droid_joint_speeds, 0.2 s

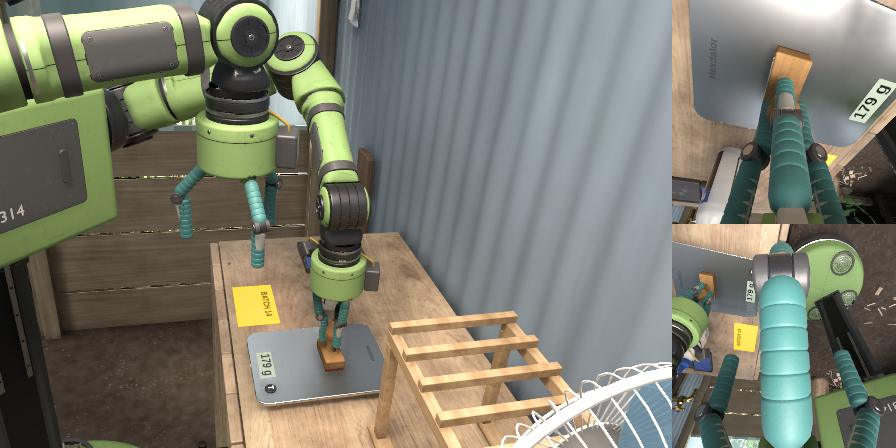R joints 123 6 -101 66 -57 97 -120, 484 9 323, 0 0 -100, 0 -100 0, 102. L joints -63 146 40 95 114 -57 44, 503 218 67, 0 0 -100, 0 -100 0, 15. Torso joints 681. Camera 851 -430 643, -43 78 -46, 85 52 7

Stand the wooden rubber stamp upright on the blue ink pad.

[0.00, 0.00, 0.00, 0.00, 0.00, 0.00, 0.00, 0.00, 0.00, 0.00, 0.00, 0.01, -0.01, 0.01, 0.01, 0.90, 0.000]
